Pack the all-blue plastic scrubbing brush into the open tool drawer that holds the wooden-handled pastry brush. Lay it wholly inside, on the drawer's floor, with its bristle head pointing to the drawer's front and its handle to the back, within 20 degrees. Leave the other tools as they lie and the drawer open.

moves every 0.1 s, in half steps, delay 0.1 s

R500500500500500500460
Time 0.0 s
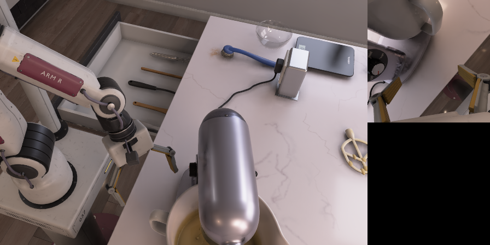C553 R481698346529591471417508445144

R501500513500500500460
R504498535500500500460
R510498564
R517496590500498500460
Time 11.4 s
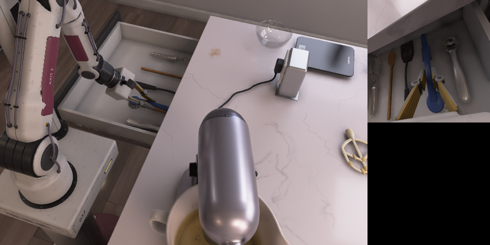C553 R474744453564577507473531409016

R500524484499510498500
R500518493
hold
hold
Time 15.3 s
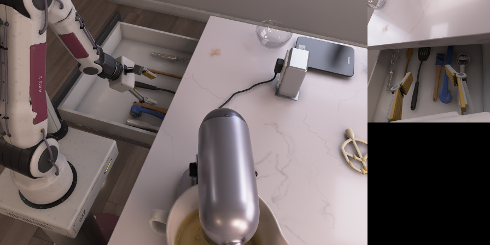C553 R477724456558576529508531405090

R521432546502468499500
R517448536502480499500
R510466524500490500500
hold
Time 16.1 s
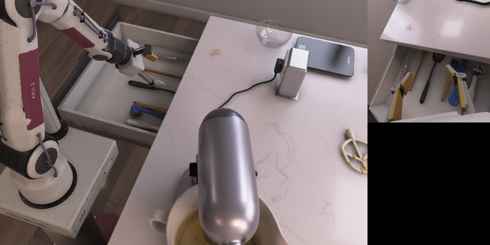C553 R480712464552576540525531408090

hold
hold
hold
hold
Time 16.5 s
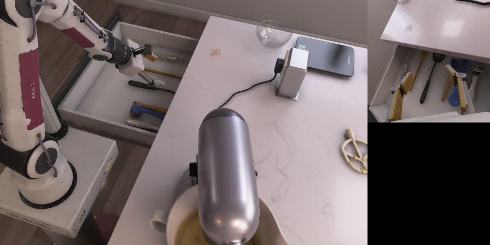C553 R480712464552576540525531408090

hold
hold
hold
hold
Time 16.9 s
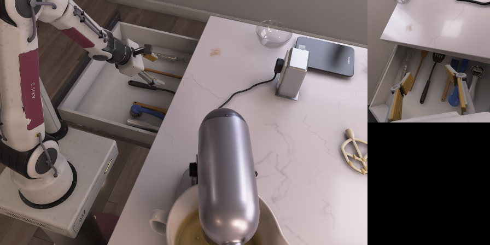C553 R480712464552576540525531408090

done
